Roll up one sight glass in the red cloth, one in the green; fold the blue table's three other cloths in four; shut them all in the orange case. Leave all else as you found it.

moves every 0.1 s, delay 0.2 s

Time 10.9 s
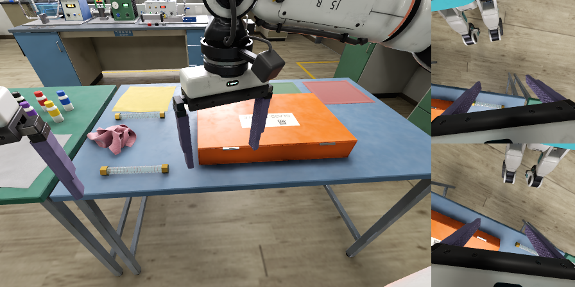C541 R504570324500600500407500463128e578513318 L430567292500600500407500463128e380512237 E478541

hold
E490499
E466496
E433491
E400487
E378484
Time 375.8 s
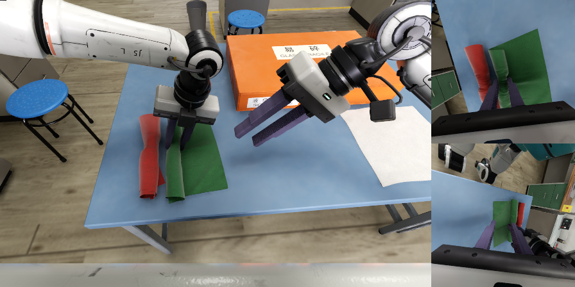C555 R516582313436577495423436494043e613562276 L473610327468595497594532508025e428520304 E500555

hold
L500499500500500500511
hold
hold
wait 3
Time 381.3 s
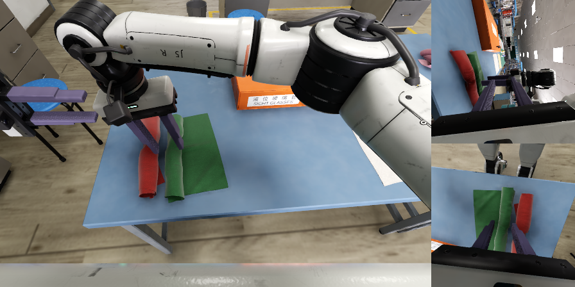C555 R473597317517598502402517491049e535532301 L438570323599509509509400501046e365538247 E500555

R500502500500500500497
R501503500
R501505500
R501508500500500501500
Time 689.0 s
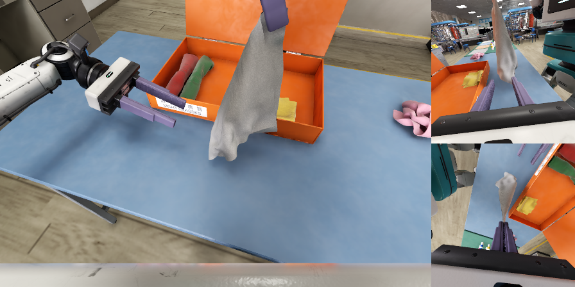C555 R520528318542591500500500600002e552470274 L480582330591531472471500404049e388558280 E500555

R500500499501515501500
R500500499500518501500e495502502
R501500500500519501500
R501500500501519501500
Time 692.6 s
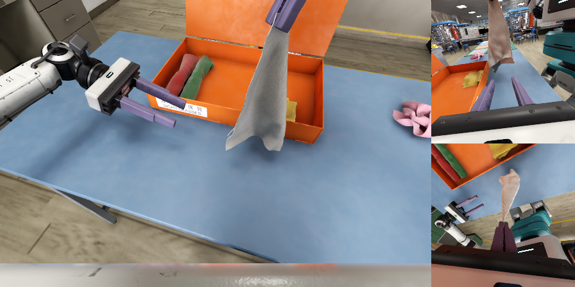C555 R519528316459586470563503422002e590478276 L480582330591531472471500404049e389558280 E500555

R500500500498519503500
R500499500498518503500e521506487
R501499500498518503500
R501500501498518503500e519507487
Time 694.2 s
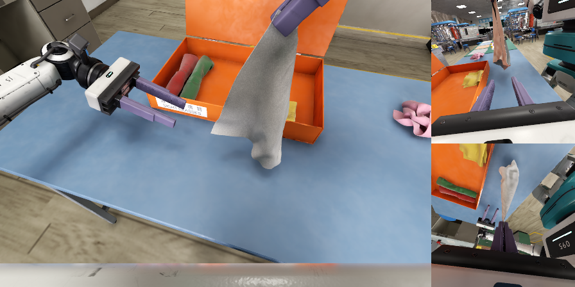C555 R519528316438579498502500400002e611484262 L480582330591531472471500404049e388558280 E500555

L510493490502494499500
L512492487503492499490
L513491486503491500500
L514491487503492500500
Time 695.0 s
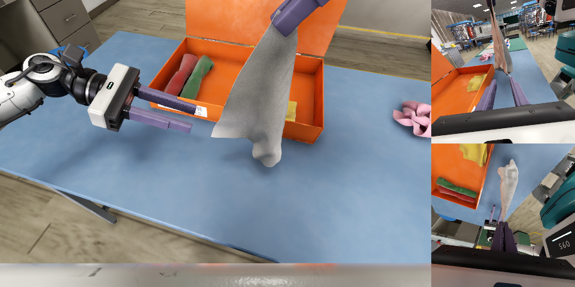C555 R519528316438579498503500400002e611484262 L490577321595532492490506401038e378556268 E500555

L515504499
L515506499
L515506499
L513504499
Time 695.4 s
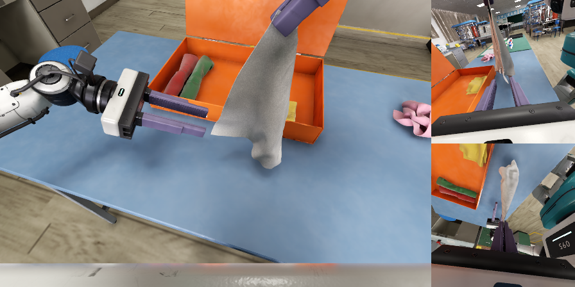C555 R519528316438579498503500400002e611484262 L496577319595532495492507401038e379557270 E500555

L511503500
L508503500e503499505
L505502500
hold
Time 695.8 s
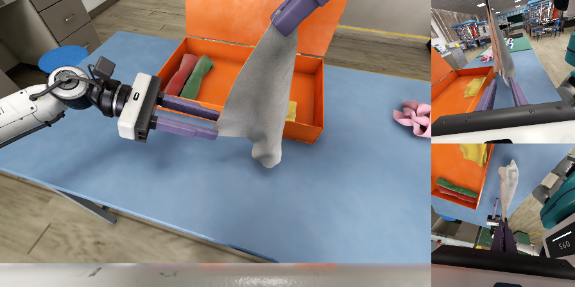C555 R519528316438579498503500400002e611484262 L502579319595532494492507401038e382559273 E500555

hold
hold
L500500500500500500462
hold
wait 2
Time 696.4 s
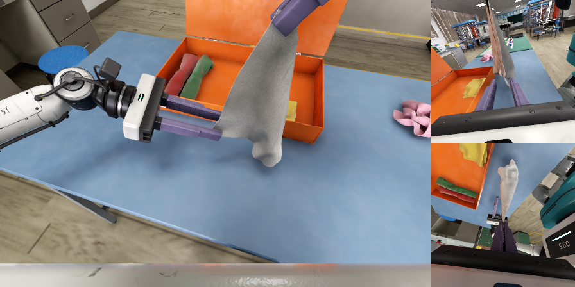C555 R519528316438579498503500400002e611484262 L503580319595532495492507401038e382558273 E500555

hold
hold
hold
hold
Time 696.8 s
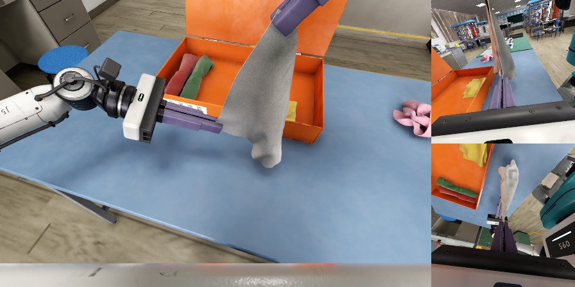C555 R519528316438579498503500400002e611484262 L503580319595532495492507401002e382558273 E500555

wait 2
R499500501 L497499501500500502500
R499501502501500501500 L493497502500499504500
R497502504501500502500 L486494503500498508500
R496503505500500502500 L481491504499498511500
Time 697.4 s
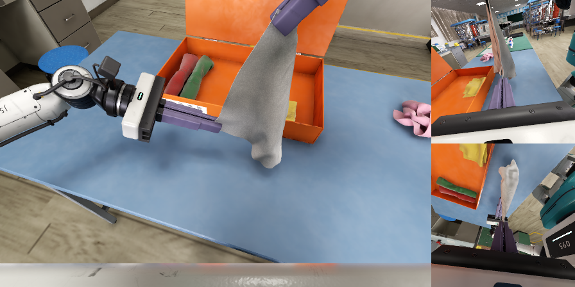C555 R519528316438579498503500400002e611484262 L502579319594533495492507401002e382558274 E500555

R494503506500499503500 L476488506498497514500
R493504508500499503500 L472487507498496516500
R493504508500500503500 L471486506498496517500
R493505507500500504500 L471485506498497517500
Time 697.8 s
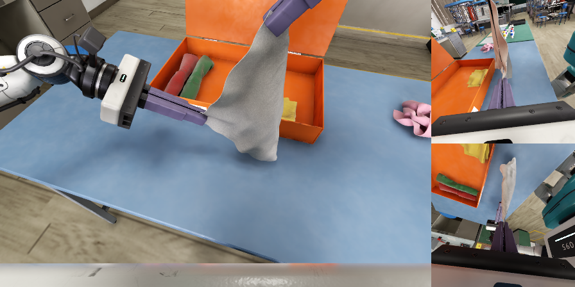C555 R517530319435576498504501400002e611486265 L492574322585552499496504400002e378545273 E500555

R493505508500499504500 L470485507498497517500
R492505509500499503500 L470485507499497516500
R489506511500499503500 L470485508499497516500
R487507512500499503500 L470485508499498516500
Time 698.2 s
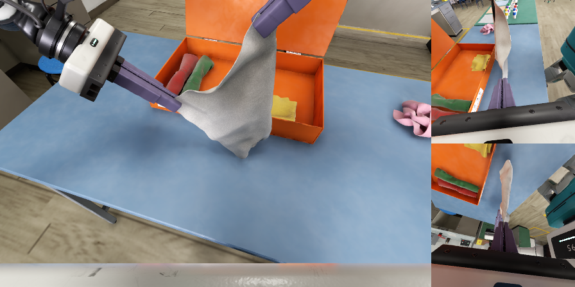C555 R514532322432573497505500400002e610487267 L480569324572570501500501400002e377537274 E500555

R486507513500500503500 L471485508499498515500e506478507
R484508513500500502500 L471484508499498515500e507477507
R484508514500500502500 L470484508499498515500
R484509515500499503500 L470484508499499515500
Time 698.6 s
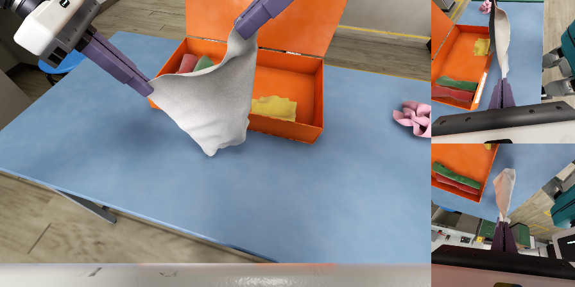C555 R508535327429570496506500400002e607490273 L467562328554584502504500400002e379529276 E500555

R484508515 L470484508499499515500
R484508514500500502500 L470483508499498515500
R484508513500500503500 L470483508499498515500
R485508514500500503500 L470483508499499515500
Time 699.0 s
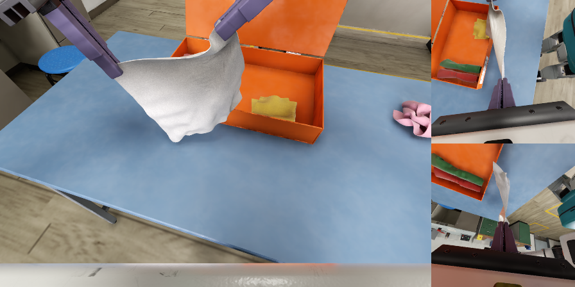C555 R501539333427568495508500400002e601492280 L454555331534594502506500400002e383521279 E500555

R487507513500500502500 L473485507499499514500e510479503
R489506511500500501500 L477487506500499512500e508477499
R493504508501500501500 L483491504500499509500e506482498
R498502505 L488495503500499506500e504489499
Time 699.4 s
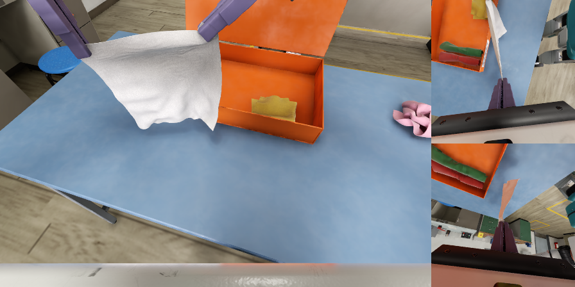C555 R494542339424565494508500400002e596495286 L442548334514599501508500400002e387513282 E500555

R501501503 L493498502e501495499
hold
hold
hold
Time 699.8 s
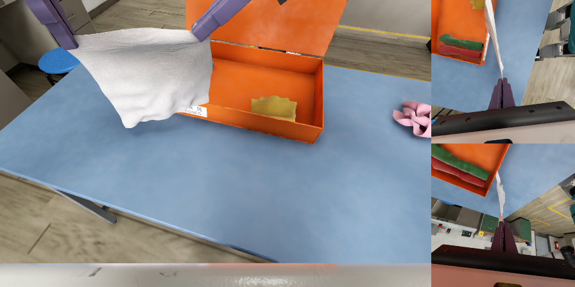C555 R492543341423564494509501400002e594497289 L439545336508600501508500400002e389507281 E500555

hold
hold
hold
hold
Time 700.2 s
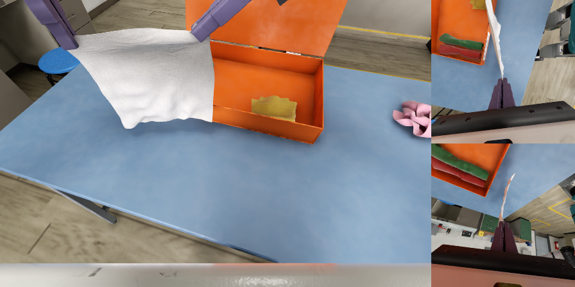C555 R492543341423564494508501400002e594497289 L439546336508600501508500400002e389507281 E500555

hold
hold
hold
hold
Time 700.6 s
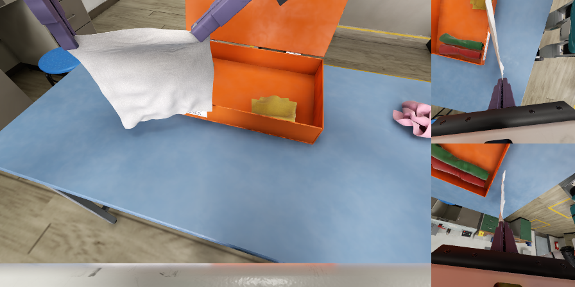C555 R492543340423564494508501400002e594497289 L439546336508600501508500400002e389507281 E500555

hold
hold
hold
hold
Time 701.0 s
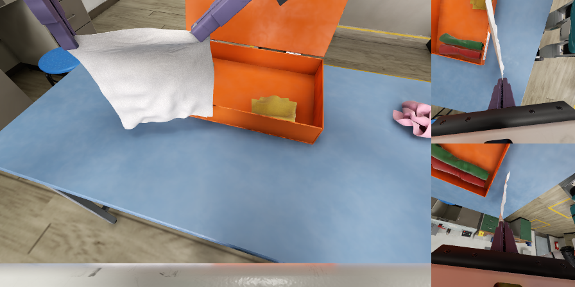C555 R492543340423564494508501400002e594497289 L439546336508600501508500400002e389507281 E500555

hold
hold
hold
hold
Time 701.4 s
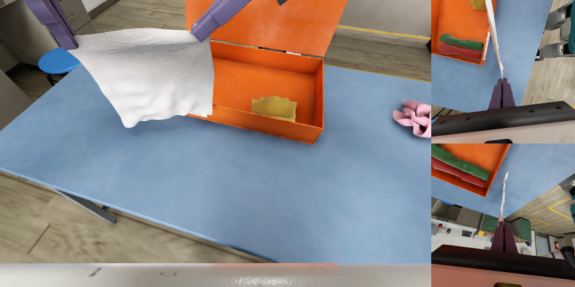C555 R492543340423564494508501400002e594497289 L439546336508600501508500400002e389507281 E500555

hold
hold
hold
hold
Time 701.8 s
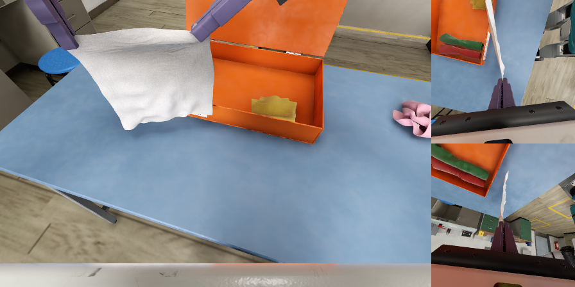C555 R492543340423564494508501400002e594497289 L439546336508600501508500400002e389507281 E500555

hold
hold
hold
hold
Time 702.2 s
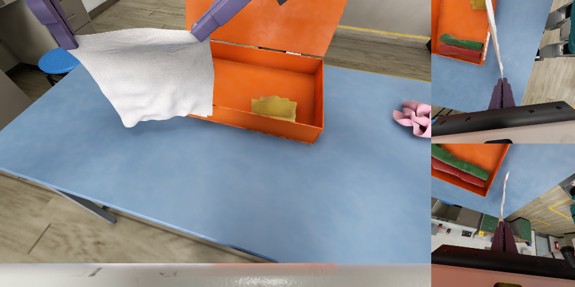C555 R492543340423564494508501400002e594497289 L439546336508600501508500400002e389507281 E500555

hold
hold
hold
hold
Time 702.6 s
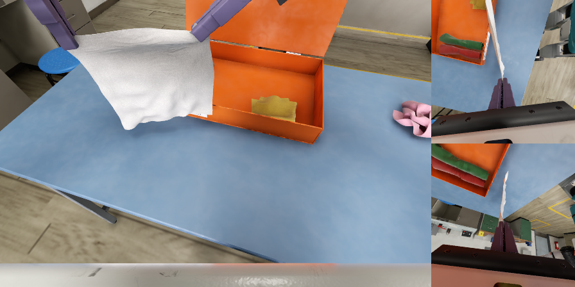C555 R492543340423564494508501400002e594497289 L439546336508600501508500400002e389507281 E500555

hold
hold
hold
hold
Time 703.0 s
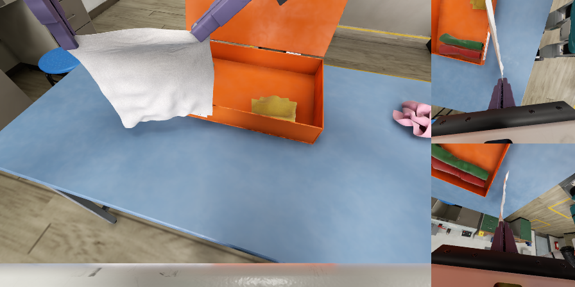C555 R492543340423564494508501400002e594497289 L439546336508600501508500400002e389507281 E500555

R503502501 L498502500
R503504501 L497505500e499497497
R502507500499500499500 L497508500e498497496
R501510500499500498500 L497510500e497499497
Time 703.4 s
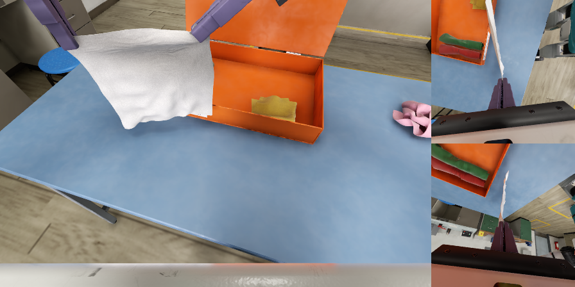C555 R492544341423564494508501400002e594497289 L438546336507600501509500400002e389506281 E500555

R501512500 L497513499500499501500e496502498
R501515498 L498515497e495505498
R503516495 L499517495499500501500e495505497
R503516494500500499500 L499517493e493508496
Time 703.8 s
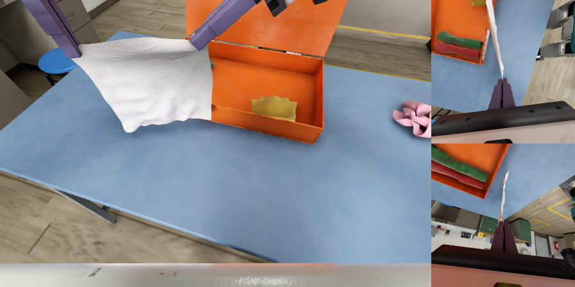C555 R491549340424564493509500400002e593498290 L438551335507600501509501400002e387507280 E500555

R504516492 L500516492e492508495
R504516490 L500517490
R504516489 L500517488
R505516487 L500517486
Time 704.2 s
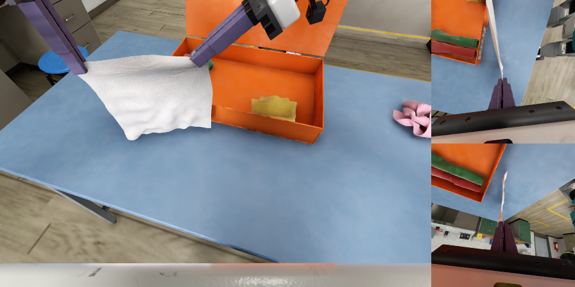C555 R491554337424564493509500400002e595500290 L438557333506600500509500400002e386509279 E500555

R505517485 L500518484
R505517483 L501518483
R505517482 L501517482
R505516482 L501517481
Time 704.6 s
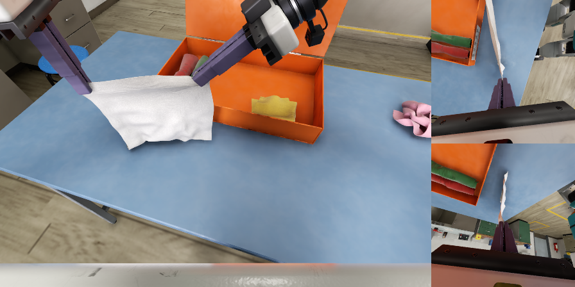C555 R491561331424564493509500400002e598501289 L438564327506600501509500400002e382512276 E500555

R505516482 L500517481
R505516482 L500517481
R505515482 L501516481
R505515482 L501516482
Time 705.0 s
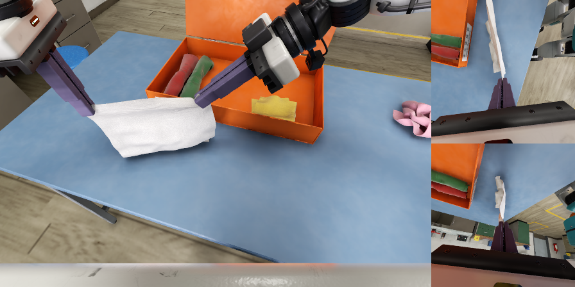C555 R492568323424564493509500400002e602503287 L439571319507600501509500400002e378515272 E500555

R505514483 L501515482
R505514483 L500515481
R505514484 L500514482
R504513485 L500513484
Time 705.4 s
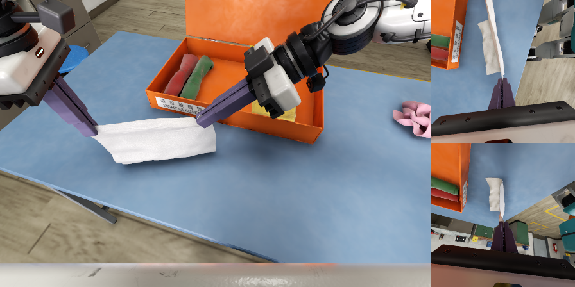C555 R493574316424564493509500400002e605504285 L440577312506600501509500400002e375518269 E500555

R504511486 L500512486
R505510488 L500511487
R505508491 L500509489
R504507492 L500508491
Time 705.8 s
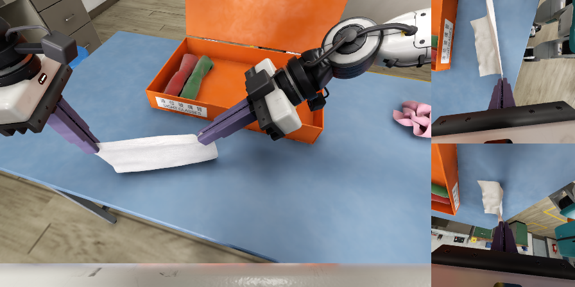C555 R493580309424564493509500400002e606505284 L440582305507600500509500400002e372521265 E500555

R503506494 L499506493
R503504496 L499504495
hold
hold
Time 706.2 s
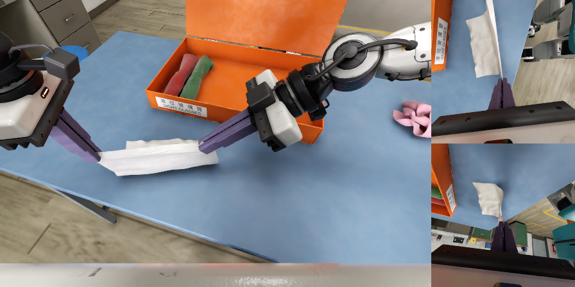C555 R494582307424564493509500400002e607505284 L441584303507600501509500400002e372522264 E500555

hold
R502501501500500498500 L499502500
R502501503499500498500 L499502502
R500502507499500497500 L499503505
R499503509499500496500 L499504508498500500500
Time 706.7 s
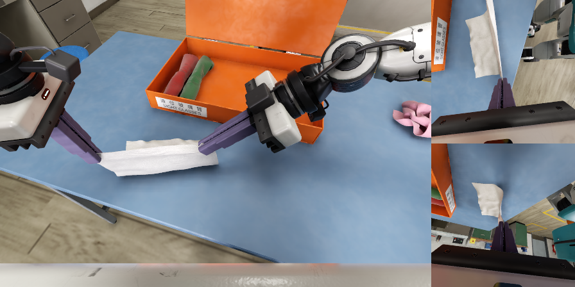C555 R493582307424565493509500400002e606505285 L441585303507600500509500400002e372522264 E500555

R498504511498500495500 L498505510
R497506513498500494500 L499506512497500500500
R498508514497500494500 L499508513497500500500
R499510515497500494500 L499510514497500500500
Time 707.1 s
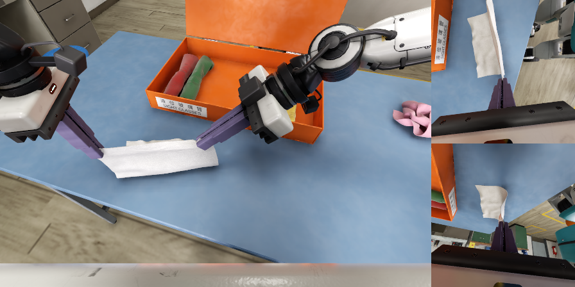C555 R492584311428568491509497400002e602504287 L440586307507600498509498400002e373523266 E500555

R499511514497500494500 L499512514496499500500
R499512514497500494500 L499513514496500499500
R500513514496500494500 L499513514496500499500
R500514513496500495500 L500513513496500500500
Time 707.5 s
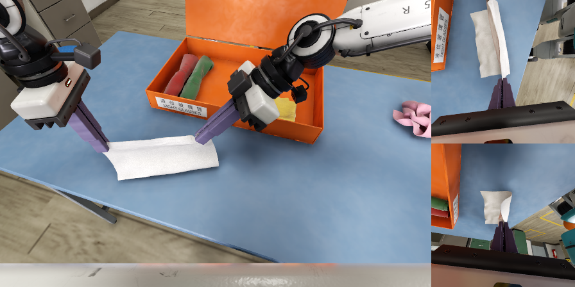C555 R491588317434574488509491401002e594503292 L439591313507599492510492401002e376524271 E500555

R500514512496499495500 L500513512496500500500
R500514511497499495500 L499514511496500499500
R499514510497500495500 L499514510496500499500
R500514510496500495500 L499514510496500499500
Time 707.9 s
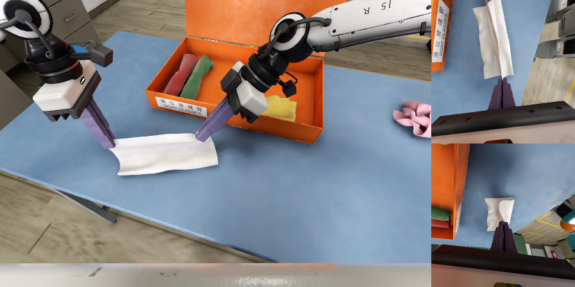C555 R491594323439577482509485402002e587506296 L439596319507599486509485402002e379526276 E500555

R501514510496499495500 L500514510496500500500
R500513509497499495500 L500514509497500500500
R500512507498500496500 L499512507498500500500
R500511505498500497500 L499511506498500499500
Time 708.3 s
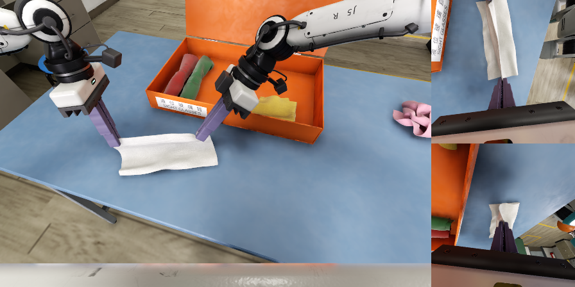C555 R490600327445580477509479403002e580511300 L439602323508598480509479403002e383528281 E500555

R501511504 L500511505
R501511504499499498500 L500510504499500500500
R501510504 L500510503499500500500
R500509504499500498500 L499510504498500500500e504501503
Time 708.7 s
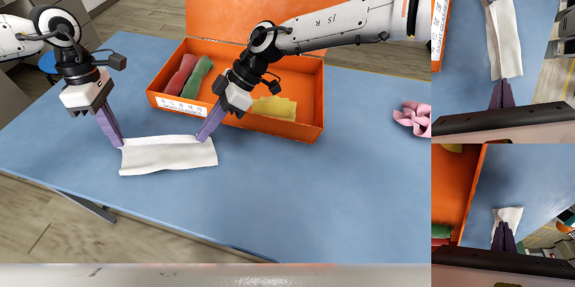C555 R490606330448581475509475403002e574515303 L438606326508597477509477403002e386531284 E500555

R500509503499500498500 L500509503
R500507502 L500507503
R501505501500500499500e500508502 L500506501
R501503501e502509502 L500504501
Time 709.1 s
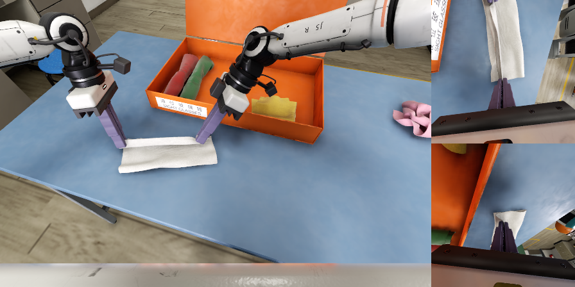C555 R489609331449582473509474404002e572517303 L438609327508597475509475404002e387531285 E500555

hold
R501500501
hold
hold
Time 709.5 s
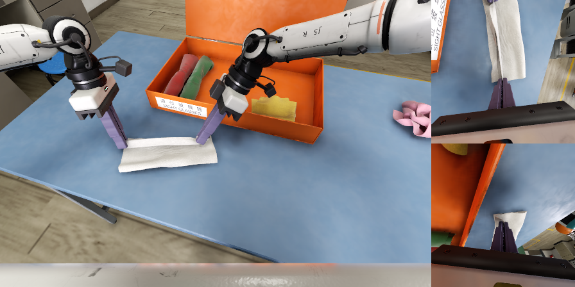C555 R489610331449582474508474404002e573520304 L438611328509597476509475404002e388532286 E500555

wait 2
R501499499 L500499500
R500497499 L500497499
R500493498501500501500 L500493497501500500500
R500489496502500502500 L500490496502500500500
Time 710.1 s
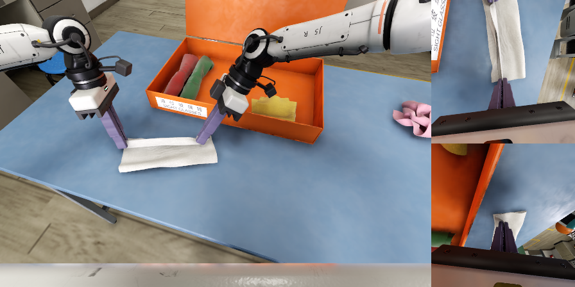C555 R490610331449582474508474404002e573520304 L438610328509597476509475404002e388532286 E500555

R500486495503500502500 L501487495503500500500
R499484495503500502500 L501485494503500501500
R499483494503500503500 L501484492503500501500
R500484491503501503500 L501484491503500500500
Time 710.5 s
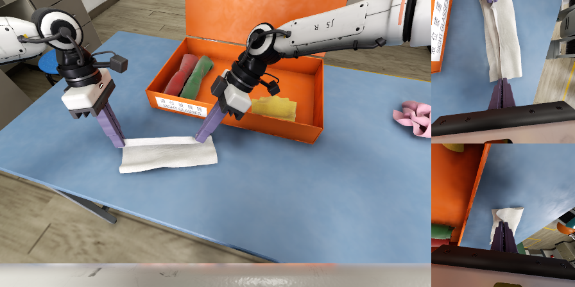C555 R489604329447582477509479403002e577515302 L439605325508598480509479403002e384529282 E500555

R500484488503501504500 L502485488503500500500
R501483486503500504500 L502484485503500500500
R501483483503500504500 L502484482503500500500
R501483481503500505500 L502484481503500500500
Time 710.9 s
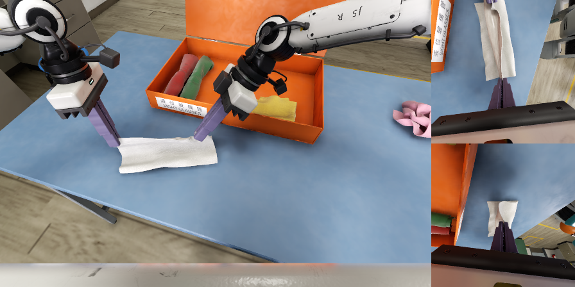C555 R489597325442580482509484402002e584509298 L439598320508599485509485402002e380527278 E500555

R502484480502500505500 L502486480503500500500
R502486480502500505500 L502487480502500500500
R502490480502501504500 L502491480502500500500
R502494479502501502500 L502494480502500500500
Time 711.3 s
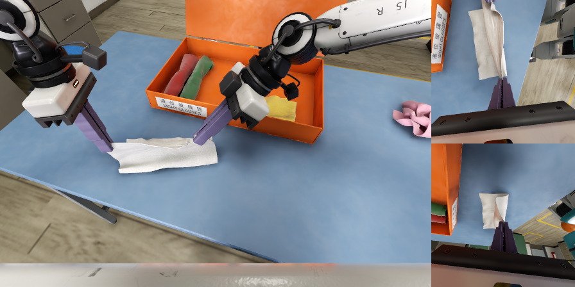C555 R490590317437576485509488401002e590505295 L440592313508599490509489401002e377525273 E500555

R502499478502500501500 L502499479502500500500e493498488
R502503478502499501500 L502503478e493497488
R502505479 L502505478501500500500e494501489
R502506480501500499500 L502506479
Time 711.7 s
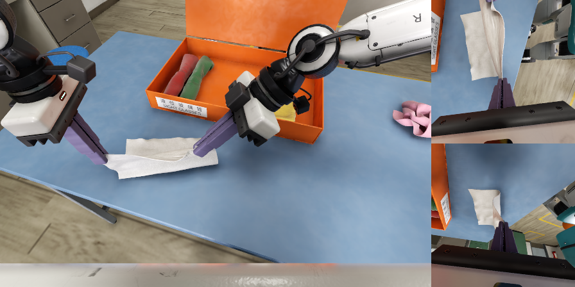C555 R491589308435575488509492401002e595501291 L441591304508599493509493401002e373524268 E500555

R502507482 L502508482501500500500
R502510484 L501510484
R502511486500499499500 L501511486
R502511487501499498500 L501511487
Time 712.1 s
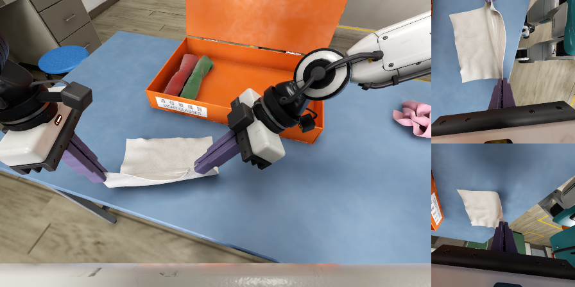C555 R492591299435575489509494401002e595498289 L442594295508600495509494401002e371525263 E500555

R501510489501500498500 L501510489
R501509491 L501508491
R501506494500500499500 L501506494
R501504496 L500504496
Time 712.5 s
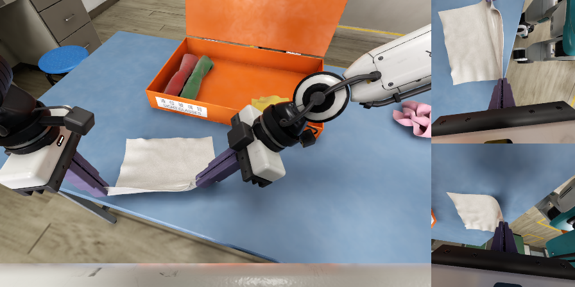C555 R492596294437577490509494401002e592496289 L442598290508600495509494401002e370527261 E500555

L500502498
hold
hold
hold
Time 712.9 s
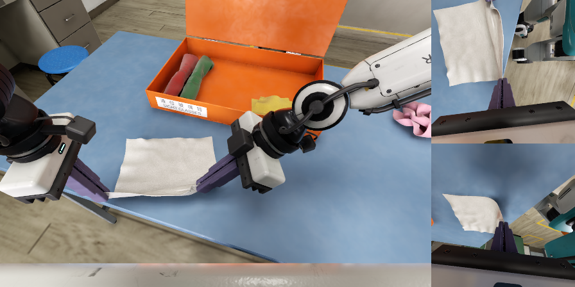C555 R492597293437577490509494401002e590496290 L442600288508600495509494401002e369528260 E500555

hold
R499499501 L500499502
R499499503 L500498504
R499498507499500499500 L499497507499500500500
R499497510 L499496509
R498496513498500498500 L499496512499500500500
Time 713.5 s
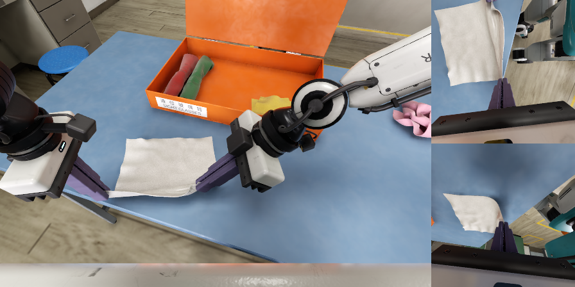C555 R492597293437577490509494401002e590496290 L442599289508600495509494401002e369528261 E500555

R498497515498500498500 L499496515498500500500
R498498517497500498500 L498497518497500500500
R498499519496500498500 L498498519496500500500
R498500520496500498500 L498500520496500500500
